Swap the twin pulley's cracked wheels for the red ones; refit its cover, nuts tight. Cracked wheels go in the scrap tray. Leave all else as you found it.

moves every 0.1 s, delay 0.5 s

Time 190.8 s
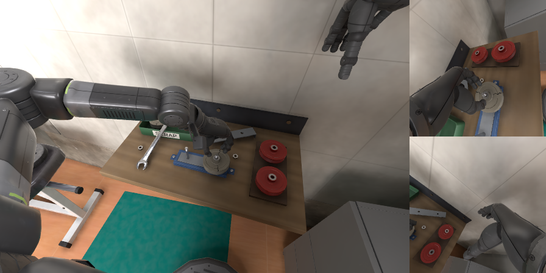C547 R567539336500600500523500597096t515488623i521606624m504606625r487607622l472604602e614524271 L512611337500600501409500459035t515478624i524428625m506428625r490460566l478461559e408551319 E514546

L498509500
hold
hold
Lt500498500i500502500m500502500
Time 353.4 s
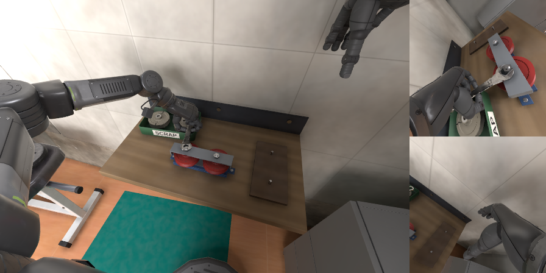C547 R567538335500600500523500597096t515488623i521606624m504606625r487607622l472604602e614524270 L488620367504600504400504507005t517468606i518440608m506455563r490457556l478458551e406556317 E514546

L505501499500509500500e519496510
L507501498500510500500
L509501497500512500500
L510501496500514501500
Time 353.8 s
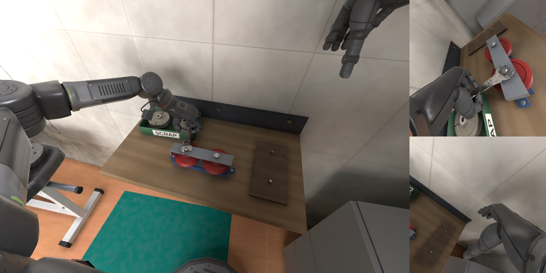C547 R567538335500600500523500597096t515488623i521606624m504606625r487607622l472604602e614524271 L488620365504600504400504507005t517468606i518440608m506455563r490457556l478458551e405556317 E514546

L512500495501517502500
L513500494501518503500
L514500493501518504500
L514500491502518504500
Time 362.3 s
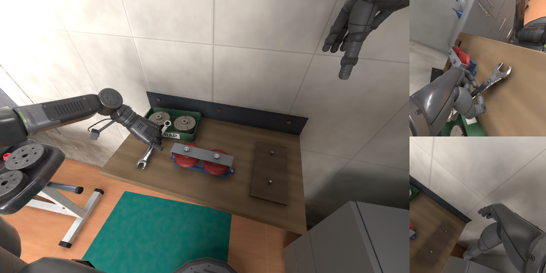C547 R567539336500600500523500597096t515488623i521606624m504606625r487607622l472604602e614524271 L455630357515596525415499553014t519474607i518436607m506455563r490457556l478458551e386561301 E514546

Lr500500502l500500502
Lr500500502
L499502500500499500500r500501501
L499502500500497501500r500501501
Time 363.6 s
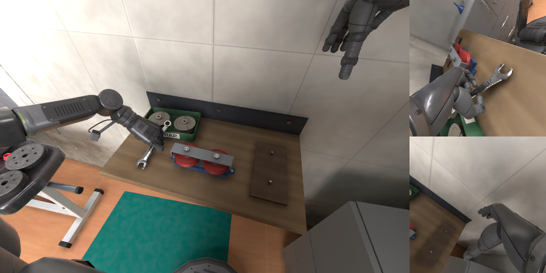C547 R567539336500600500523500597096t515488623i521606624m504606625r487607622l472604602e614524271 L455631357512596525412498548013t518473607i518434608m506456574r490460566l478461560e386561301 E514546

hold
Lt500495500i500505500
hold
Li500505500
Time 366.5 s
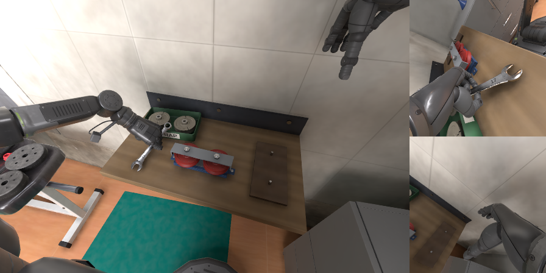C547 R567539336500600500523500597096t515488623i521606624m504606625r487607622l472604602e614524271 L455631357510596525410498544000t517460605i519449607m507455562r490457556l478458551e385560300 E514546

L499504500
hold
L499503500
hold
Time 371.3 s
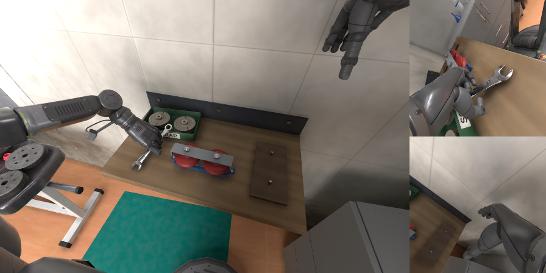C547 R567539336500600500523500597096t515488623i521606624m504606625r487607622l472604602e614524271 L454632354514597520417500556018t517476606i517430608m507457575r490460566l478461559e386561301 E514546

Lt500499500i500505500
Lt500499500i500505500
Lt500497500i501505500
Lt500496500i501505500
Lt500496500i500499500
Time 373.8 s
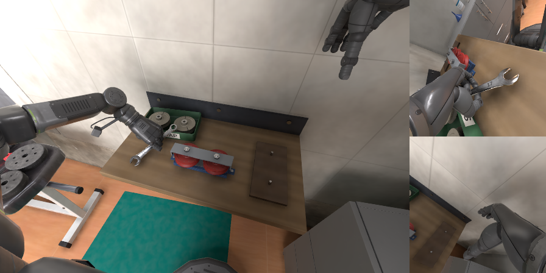C547 R567539336500600500523500597096t515488623i521606624m504606625r487607622l472604602e614524271 L456632357514597520417500556000t518461605i519450607m507456563r490458556l478459551e389562304 E514546

Lt501495498i501503498m500500501r500500501l500500501
Lt500502500i499495500m500500502r500501502l501501503
Lt500510501i498486501m499501506r500501505l501502507
Lt500512501i498484500m499503509r500502505l500501505
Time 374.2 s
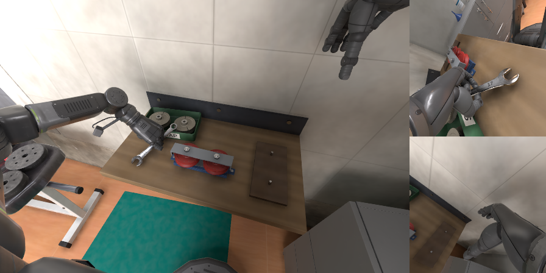C547 R567539336500600500523500597096t515488623i521606624m504606625r487607622l472604602e614524271 L457632358514597520417500556000t518461606i519450607m507455563r490457556l478459551e390563304 E514546

Lt499511502i498487500m500501505l500501503
Lt499506500i499494500m500500502r500500502l500500502
Lt500502499i500499500m500499503r500500502
Lt500500499l500500502
Lr500500502
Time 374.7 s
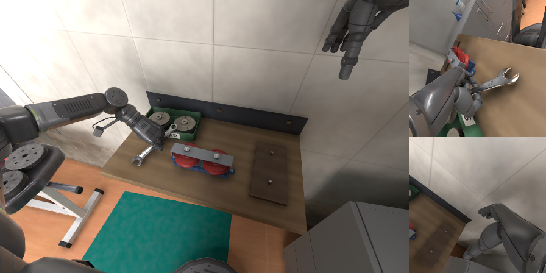C547 R567539336500600500523500597096t515488623i521606624m504606625r487607622l472604602e614524271 L457632358514597520417500556000t518463606i519445607m507455565r490458558l479460554e390563304 E514546

Lm500500502r500500502
Ll501500501
L498500500500501500500r500501501
L497500500r500501501
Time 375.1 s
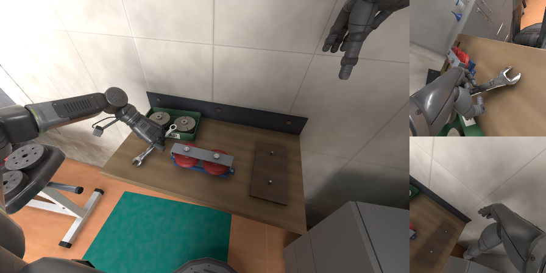C547 R567539336500600500523500597096t515488623i521606624m504606625r487607622l472604602e614524271 L456632358514597520417500556014t517474607i517433607m506457571r490459562l478460558e390562304 E514546

L497499500501501500500m500499501
L497499500
L497498499502501499500e501493502
L497499499m500500499
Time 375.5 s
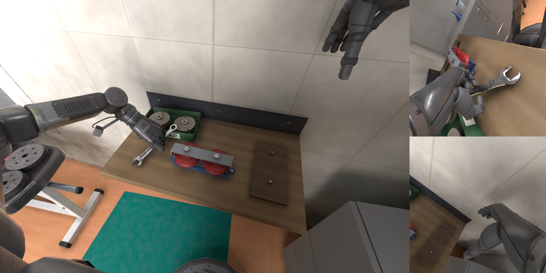C547 R567539336500600500523500597096t515488623i521606624m504606625r487607622l472604602e614524271 L456632358514597520417500556013t517473606i518433607m506457574r490459565l479461560e390562304 E514546

L497499500501501499500
L497500500501501500500
hold
hold
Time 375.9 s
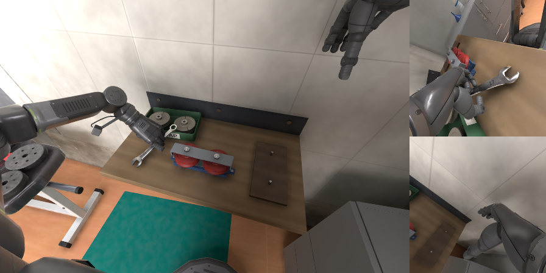C547 R567539336500600500523500597096t515488623i521606624m504606625r487607622l472604602e614524271 L456631358514597521418500557014t517473606i518433607m506456575r490460566l479461560e389562304 E514546

hold
L499501499500502500500
L499502499500503500500
L499502499500504500500
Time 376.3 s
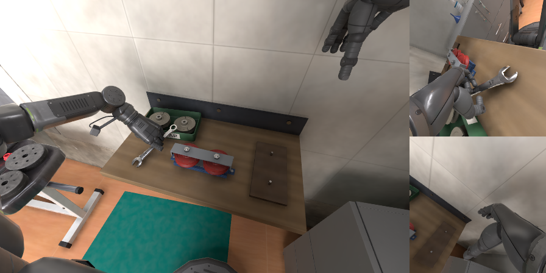C547 R567539336500600500523500597096t515488623i521606624m504606625r487607622l472604602e614525271 L455630358515596522419499558014t517473606i518433607m506456574r490460566l479461560e389561304 E514546

L499502498499504501500
L499502498499504501500
L499502499500504501500
L499502499500504500500
L499501498500504500500
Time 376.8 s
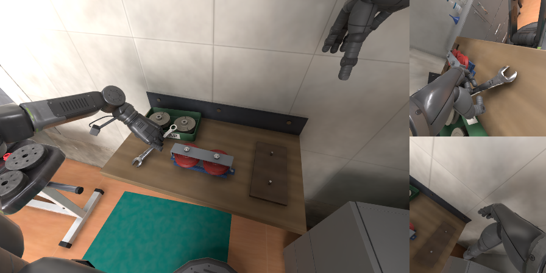C547 R567539336500600500523500597096t515488623i521606624m504606625r487607622l472604602e614525271 L455630358515596522420499560014t517473606i518433607m506456574r490460566l479461560e389561304 E514546

L499502498500504501500
L499502499500504501500
hold
L499501500
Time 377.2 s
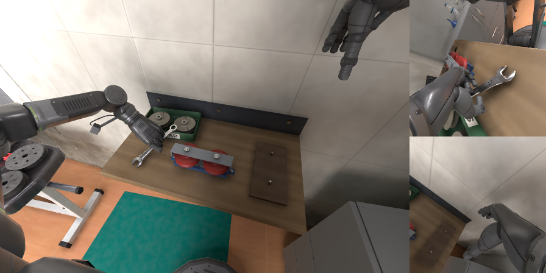C547 R567539336500600500523500597096t515488623i521606624m504606625r487607622l472604602e614525271 L455631357515597521423498564014t517473606i518433607m506456574r490460566l479461560e390561305 E514546

hold
hold
Lt500495500i500505500
hold
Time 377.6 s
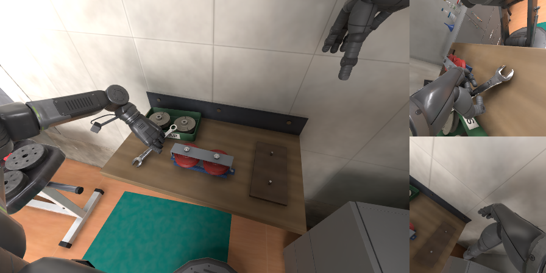C547 R567539336500600500523500597096t515488623i521606624m504606625r487607622l472604602e614525271 L456631356515597520427498568014t517473606i518433607m506456574r490460566l479461560e391561306 E514546

hold
Lt500502500i500505500
hold
Lt500501499i500501499
Lt500497498i500502498m500500498r500500499l500500498
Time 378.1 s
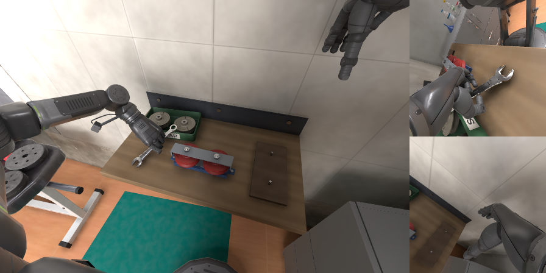C547 R567539336500600500523500597096t515488623i521606624m504606625r487607622l472604602e614525271 L456631356515597520427498569011t517471606i518435608m506456574r490460566l479461560e391561306 E514546

Lt501494498i501503498m500500497r500500497
Li501504498m500500497l501500497
Lt501495499i501506498m500500497r500500497
Lm500500497r500500497l501500497
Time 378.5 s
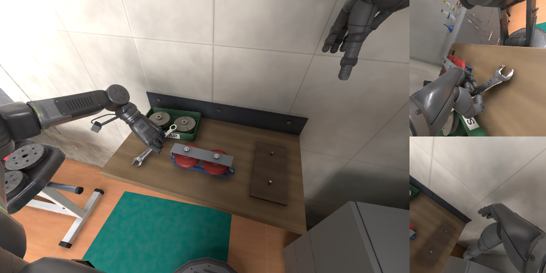C547 R567539336500600500523500597096t515488623i521606624m504606625r487607622l472604602e614525271 L456631356515597520427498569009t517472607i518440608m506456574r490460566l479461560e391561306 E514546

Lt500495498m500500497
Lm500500497r499500497l500500498
L499500500i501506497m500500497r499500497l500500498
L499495500
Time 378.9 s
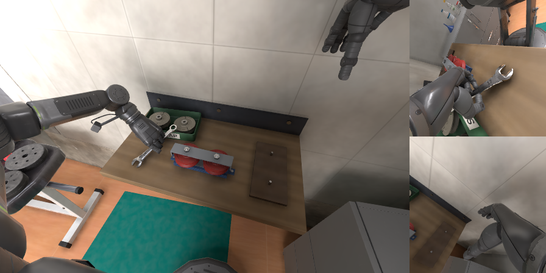C547 R567539336500600500523500597096t515488623i521606624m504606625r487607622l472604602e614525271 L456631356515597520427498569006t518469606i518440607m506456571r491460563l479461557e391561306 E514546

L499487500498500501500m500500497r500499498l500499498
L499475501493500505500
L501468502488500508500
L507467504486498509500m500499499r500499499l500499499e525481521
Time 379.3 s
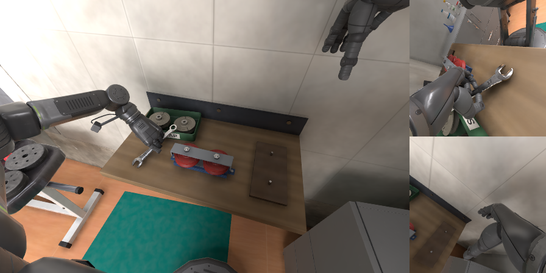C547 R567539336500600500523500597096t515488623i521606624m504606625r487607622l472604602e614525271 L456631356515597520427498569005t518468606i518440607m506456567r490460560l479460555e391561306 E514546

L515473504488495508500
L531482505492488505500
L545492506496483503500r500499499l500499499
L554497507498479501500e526495517
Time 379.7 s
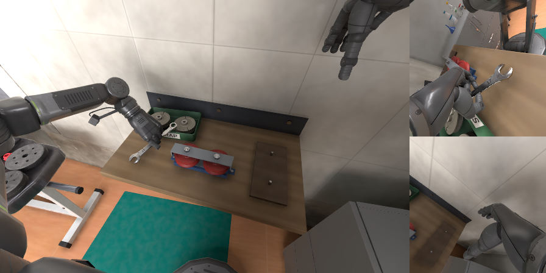C547 R567539336500600500523500597096t515488623i521606624m504606625r487607622l472604602e614525271 L456624356512598514427499569005t518468606i518440607m506456564r490459558l479459552e392560306 E514546

L557499508500478500500e528492517
L558500507500478499500
L559500507501478499500
L558502507501478499500
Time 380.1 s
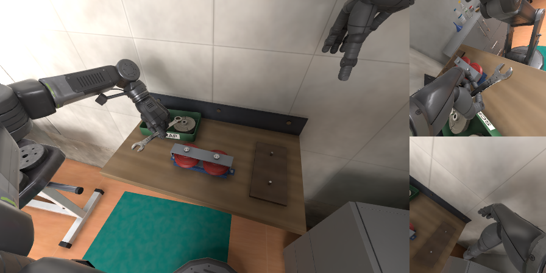C547 R567539336500600500523500597096t515488623i521606624m504606625r487607622l472604602e614525271 L464615358502600500420502560005t518468606i518440607m506455563r490459557l478459552e399555313 E514546

L557502507501478499500e538490516
L548504506501481499500e537488514
L535506505501486499500
L519512503501492499500
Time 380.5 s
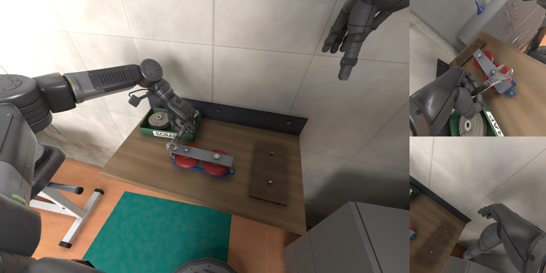C547 R567539336500600500523500597096t515488623i521606624m504606625r487607622l472604602e614525271 L487614361501600499406502535005t518468606i518440607m506455563r490458556l478458551e408554318 E514546

L506515501
L499512500
hold
hold
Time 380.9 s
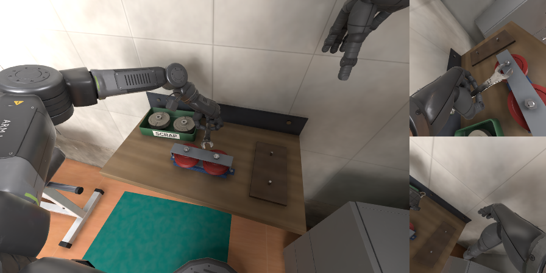C547 R567539336500600500523500597096t515488623i521606624m504606625r487607622l472604602e614524271 L507615364501600500400501508005t518468606i518440607m506455563r490458556l478458551e418552323 E514546

hold
hold
hold
L498501500
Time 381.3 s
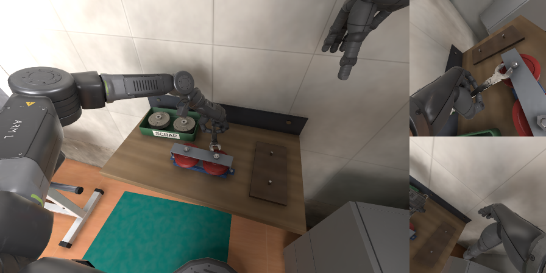C547 R567539336500600500523500597096t515488623i521606624m504606625r487607622l472604602e614524271 L511619364502600500400502503005t518468606i518440607m506455563r490458556l478458551e422553324 E514546

hold
hold
L499500499500501499500
L500499499501503499500
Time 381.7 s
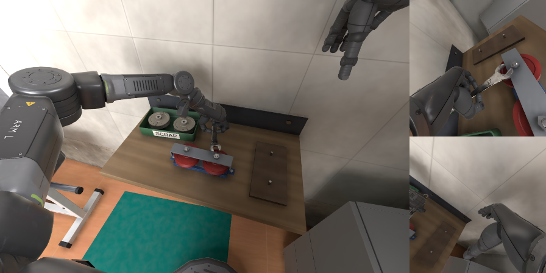C547 R567539336500600500523500597096t515488623i521606624m504606625r487607622l472604602e614524271 L511619364502600500400502503005t518468606i518440607m506455563r490458556l478458551e421553325 E514546

L501499500501504499500
L502499500501504499500
L501500500501504499500
L501501498501504499500
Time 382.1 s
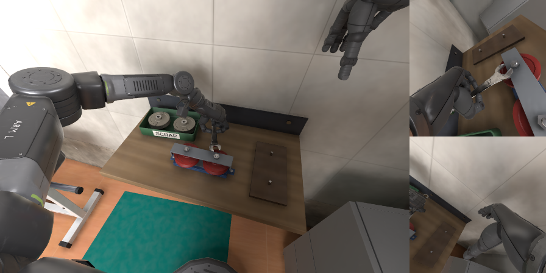C547 R567539336500600500523500597096t515488623i521606624m504606625r487607622l472604602e614524271 L511619364502600500400502504005t518468606i518440607m506455563r490458556l478458551e422554325 E514546

L501502496501503500500
L501504494501502500500
L500505494502501500500
L499506494502500499500
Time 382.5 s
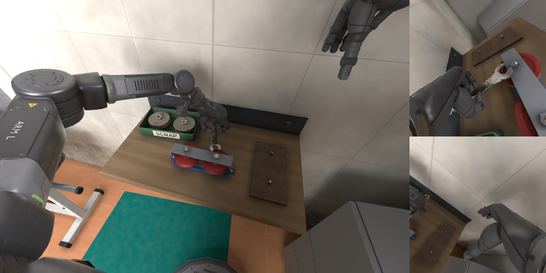C547 R567539336500600500523500597096t515488623i521606624m504606625r487607622l472604602e614524271 L512619365504600502400503508005t518468606i518440607m506455563r490458556l478458551e422554325 E514546

L499504493502500499500
L500502492
L499500494501500500500
L499500498
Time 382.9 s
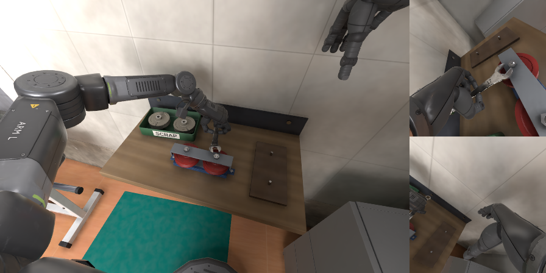C547 R567539336500600500523500597096t515488623i521606624m504606625r487607622l472604602e614524271 L513620363504600503401503512005t518468606i518440607m506455563r490458556l478458551e422555325 E514546

hold
hold
hold
L499500497e512493504
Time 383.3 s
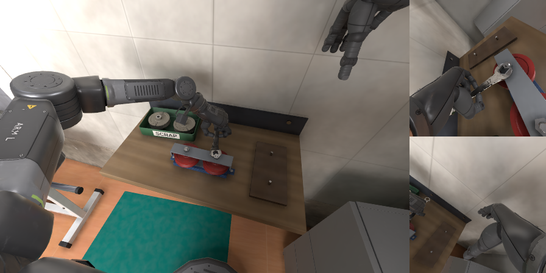C547 R567539336500600500523500597096t515488623i521606624m504606625r487607622l472604602e614524271 L513621361505600505401504513005t518468606i518440607m506455563r490458556l478458551e421555324 E514546

L499500495e512492504
L500500494t499496498r499499500e510493503
L499500494e510494503
L499501494e510495503
L500500495e512496504
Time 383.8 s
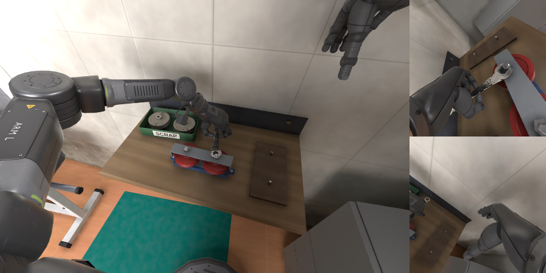C547 R567539336500600500523500597096t515488623i521606624m504606625r487607622l472604602e614524271 L513621361504600506401504512005t518468606i518440607m506455563r490458556l478458551e421555324 E514546

L501500497500503500500e515499505
L503500499500506500500e519500506
L505500499500509500500
L507501498500510500500
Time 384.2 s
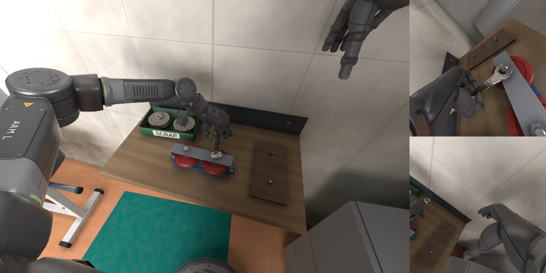C547 R567539335500600500523500597096t515488623i521606624m504606625r487607622l472604602e614524271 L513621359504600506401504512005t517468606i518440607m506455563r490457556l478458551e420554324 E514546

L508501497500512500500
L510500496500514501500
L511500495501516502500
L513500494502517503500
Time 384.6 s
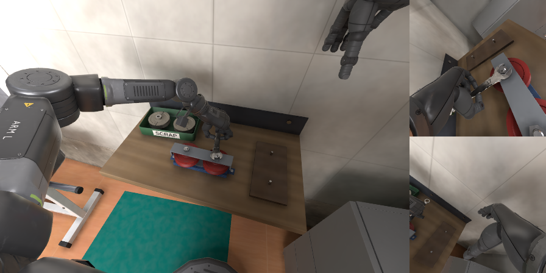C547 R567538335500600500523500597096t515488623i521606624m504606625r487607622l472604602e614524271 L514621358504600505401503516005t517468606i518440607m506455563r490457556l478458551e421554324 E514546

L513500493502517504500e539497507
L514500491502517504500e540495506
L513500491502517503500t498494496i501505498e537497504
L512500490501516502500e535498503
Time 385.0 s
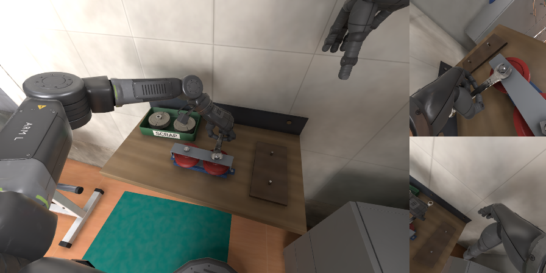C547 R567539336500600500523500597096t515488623i521606624m504606625r487607622l472604602e614524271 L517621357505600505405503531006t517468607i518440607m506455563r490457556l478458551e426557326 E514546

L511500490501514501500
L511500490500512501500
L510500490500510500500
L508500490500509500500
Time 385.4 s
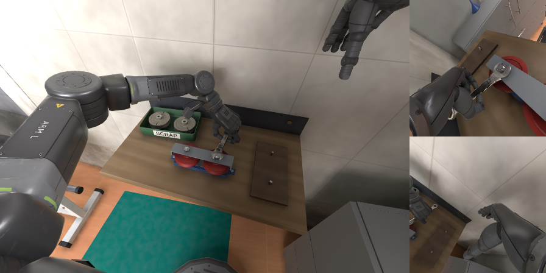C547 R567539335500600500523500597096t515488623i521606624m504606625r487607622l472604602e614524270 L522621356501600506414498551006t518469608i518441607m506455563r490457556l478458551e435557327 E514546

hold
L506500492t500492495
hold
hold
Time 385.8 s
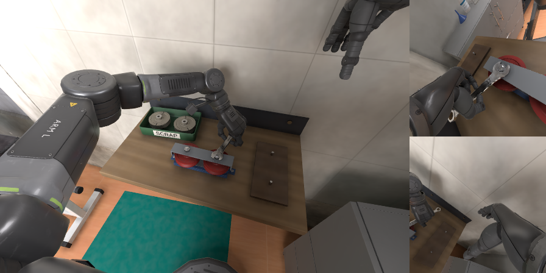C547 R567538335500600500523500597096t515488623i521606624m504606625r487607622l472604602e615524270 L525621354500600508425495566006t518470608i519442607m506455563r490457556l478458551e442557328 E514546

hold
hold
L502500495498495498500t498491495
L499500498496489496500
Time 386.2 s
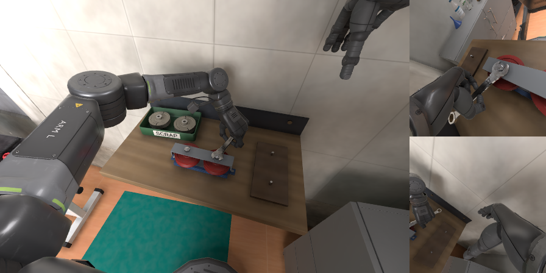C547 R567538335500600500523500597096t515488623i521606624m504606625r487607622l472604602e615524270 L525621353501600508430495571007t519471609i519443607m506455563r490457556l478458551e444557328 E514546

L496500501496486495500
L494500502496486496500t499492495
L495501502498491497500
L497501503
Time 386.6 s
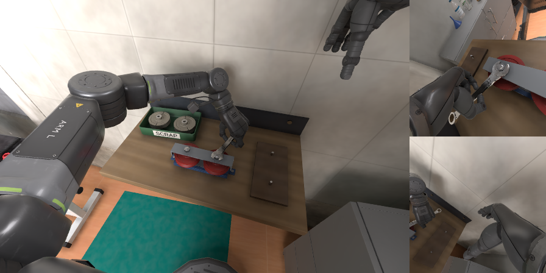C547 R567538335500600500523500597096t515488623i521606624m504606625r487607622l472604602e615524269 L526621353501600508430495571007t520471609i519443607m506455563r490457556l478458551e444557328 E514546

L498500503t501495497
L499499504500499500500
L500499503
L500499502
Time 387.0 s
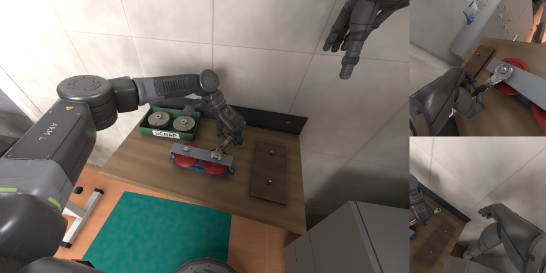C547 R567538335500600500523500597096t515488623i521606624m504606625r487607622l472604602e614524270 L524621354506600503419503558006t518469607i518441607m506455563r490457556l478458551e438559328 E514546

L499500501
hold
hold
hold
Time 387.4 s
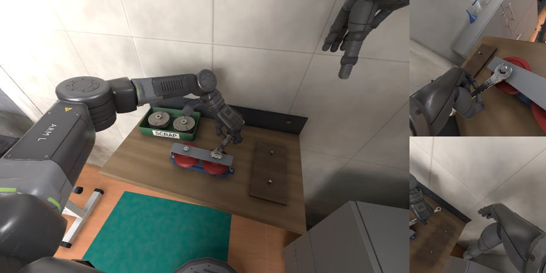C547 R567538335500600500523500597096t515488623i521606624m504606625r487607622l472604602e614524271 L523621356507600503418504557006t518468607i518441608m506455563r490457556l478458551e437560328 E514546

L500499504
L502497510t501496498i501506496e524495502
L503492512
L502487511
L501484506500498500500
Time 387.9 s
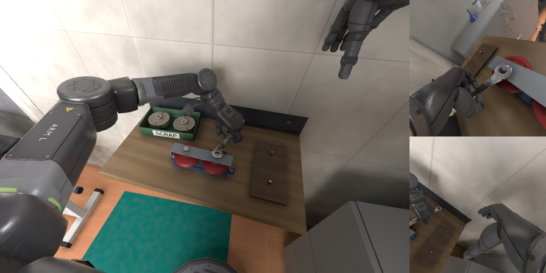C547 R567538335500600500523500597096t515488623i521606624m504606625r487607622l472604602e613524271 L524620356507600503418504556006t518468607i518441608m506455563r490457556l478458551e437560328 E514546

L500484503500495500500
L499490500499487500500
L498495500499479501500
L498500499498474501500e491487499
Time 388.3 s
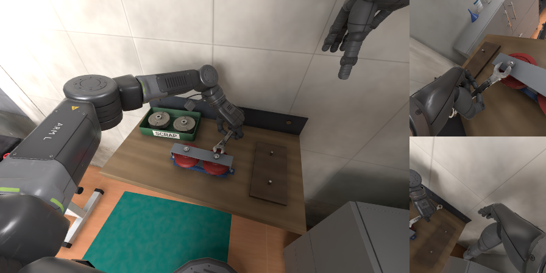C547 R567539336500600500523500597096t515488623i521606624m504606625r487607622l472604602e614524271 L525619360506600503418504556006t519469607i518441607m506455563r490457556l478458551e441559328 E514546

L499500499498472500500
L499501499498472500500e497478499
L499500499498472501500
L499500500498472501500
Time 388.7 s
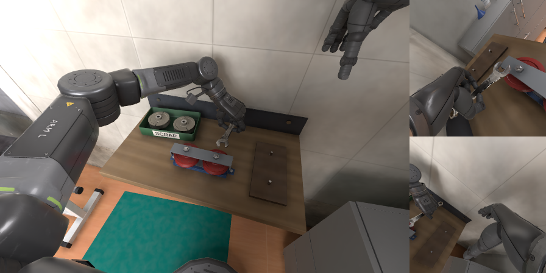C547 R567539335500600500523500597096t515488623i521606624m504606625r487607622l472604602e613524271 L525613361506600503412504546006t519469607i518441607m506455563r490457556l478458551e440557328 E514546

L499501500498472501500
L500501501499471500500
L500501503499471500500
L501502505500472500500e534459495
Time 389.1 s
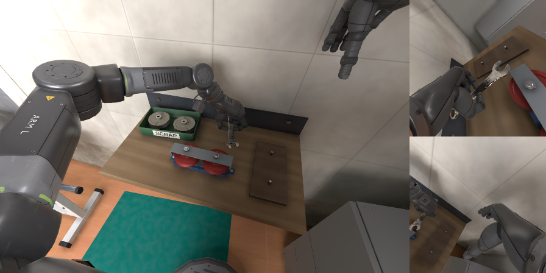C547 R567539335500600500523500597096t515488623i521606624m504606625r487607622l472604602e614524271 L526613361504600502401503511006t519469607i518441607m506455563r490457556l478458551e432552327 E514546

L501502507500472500500e537466495
L501503507500473499500e536476496
L501503507500472499500e529490499
L501503507500472499500e521508504
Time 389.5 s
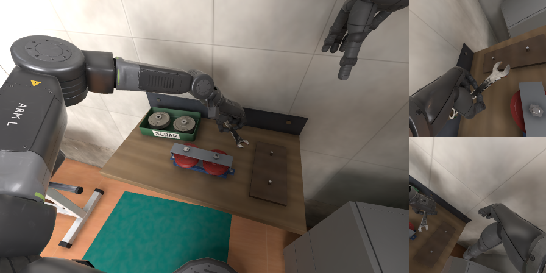C547 R567539336500600500523500597096t515488623i521606624m504606625r487607622l472604602e614524271 L526614362502600501404502473006t519469607i518441607m506455563r490457556l478458551e431541326 E514546

L502503509501471499500e516520507
L502506511501472499500e522521507
L503511512501474499500e531516505
L504519515502476499500e536520505
